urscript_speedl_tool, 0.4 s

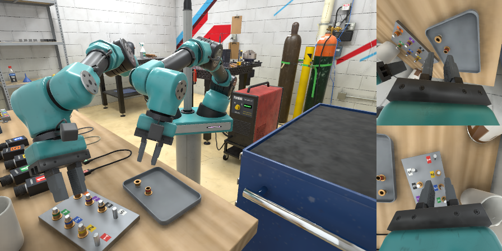R -232 275 346, 34 84 -43, -55 -19 -81, 25. L -105 279 486, -29 91 -28, 94 32 7, 25. Camera 1250, 0 37 93, 100 0 0

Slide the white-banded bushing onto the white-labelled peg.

speedl(in_tool([-0.050, -0.021, -0.071, 0.08, 0.06, -0.68]), a=5) # right
rq_move(188) # right
speedl(in_tool([-0.007, -0.033, 0.042, -0.20, -0.18, 0.67]), a=5) # left
rq_move(188) # left
